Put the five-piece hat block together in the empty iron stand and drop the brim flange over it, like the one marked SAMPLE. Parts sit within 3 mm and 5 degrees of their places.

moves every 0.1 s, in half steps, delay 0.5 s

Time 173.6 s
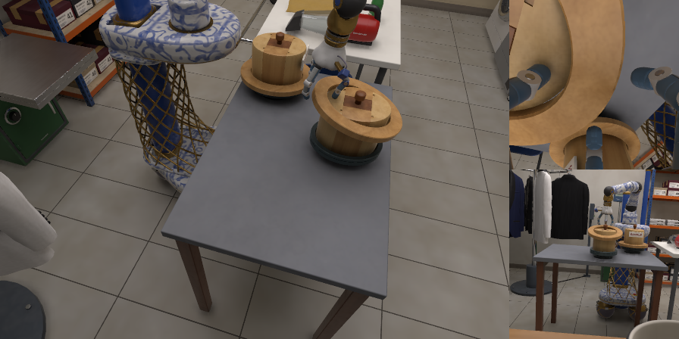C550 R545639446488599502405488530081t500447647i540523646m460523647e514561515

hold
hold
hold
Rt500502501
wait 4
Rt500501500
hold
hold
hold
R498504500500500500500
R496504501499500494500t500501499
R494504501496500483500
R492502502491500465500e479446532
R490500502486498450500
R488504503480498433500t500501500
R486508503477500423500t500503500e409402481
R484508504480500425500t500504500e409426456
R485508506481500429500t500504500e437466445
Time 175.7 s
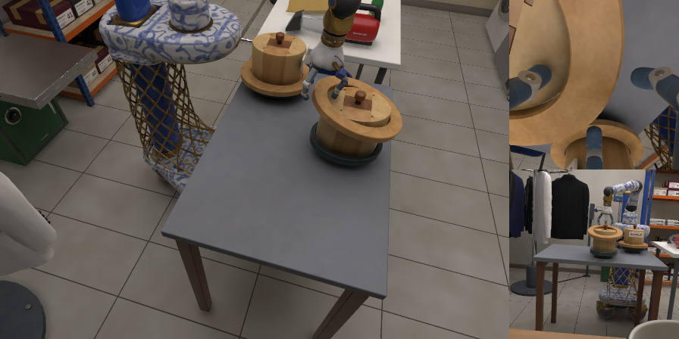C550 R544640446495600501405495530081t500448646i540523646m460523647e513558517

R491510504481500431500e480508443
R496510499478500427500
R499508494480500433500
R498506492482502445500
R499504496489500462500
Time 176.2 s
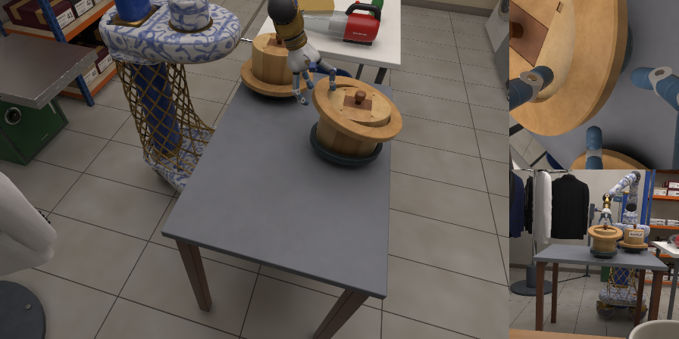C550 R544642447552584485419554525079t500451646i540523646m460523647e496537516

R500500498495500479500
hold
hold
R500508500500498498500t500502500i498499500m502499500
R500516500498498499500t500508500i493496500m507496500
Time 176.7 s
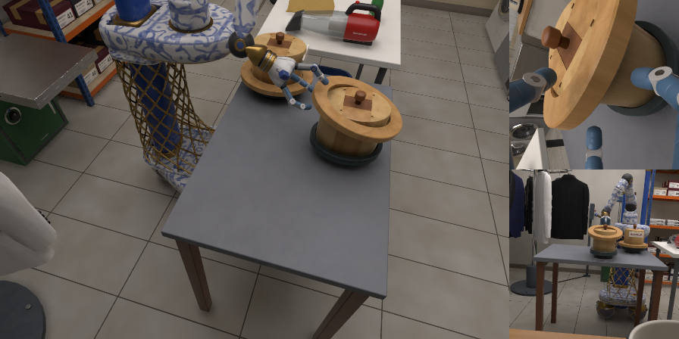C550 R543643447588540473462592512078t500453646i540523646m460523647e496546500

R498522499t500512500i490494500m510494500
R496526501t500511500i490494500m510494500
R496528501t500511500i490494500m510494500
R497534503t500509498i491495497m509495497
R499542502t500522492i474485488m526485488e515540486
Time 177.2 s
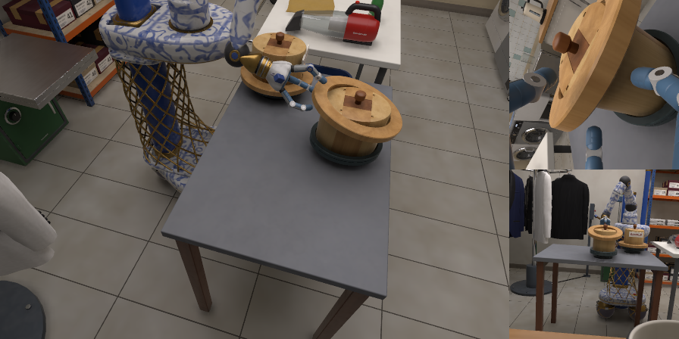C550 R543643447591531473471595510077t500453646i540523646m460523647e497551496

R498552500t500532485i463479476m537478475e519552483
R498566500t500530485i468481477m532481477e518562479
R498572500t500524489i484485489m516485489
R496564501t500518493i492490495m508489495
R498554500t500512496i499493499m501493499
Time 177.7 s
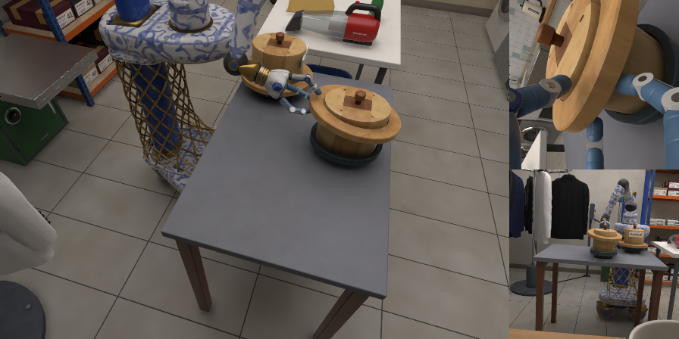C550 R543650447592530473471595509045t500469646i526515646m474516646e499557493

R500540500t500506499i506497503m494497503
R500530500t500499501i513501505m487501505
R500524500t500499501i513501505m486501505
R502524501t500498501i511501503
R504520501t500501500i504499501m496499501
